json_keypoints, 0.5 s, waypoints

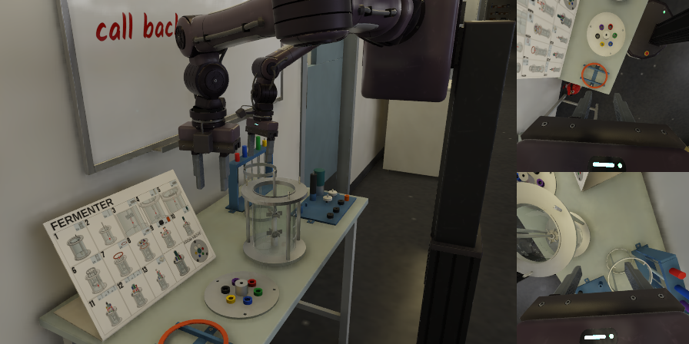R 501 -156 264, 5 11 -99, 91 -42 0, 80. L 361 380 382, 0 0 -100, -98 -18 0, 40. Base. Camera -51 1050 691, 39 -85 -34, -91 -41 -2
{"right": {"points": [495.0, -169.1, 382.7, 455.6, -134.9, 263.7, 546.2, -176.6, 263.5]}, "left": {"points": [360.8, 380.7, 502.3, 331.4, 375.1, 382.3, 390.4, 385.6, 382.3]}, "base": [0.0, 0.0, 0.000]}

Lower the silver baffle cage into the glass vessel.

{"right": {"points": [535.9, -239.5, 341.8, 491.1, -217.9, 221.7, 581.8, -259.6, 221.9]}, "left": {"points": [360.5, 380.3, 502.5, 331.2, 374.7, 382.4, 390.3, 385.0, 382.5]}, "base": [-0.1, -0.3, 0.000]}
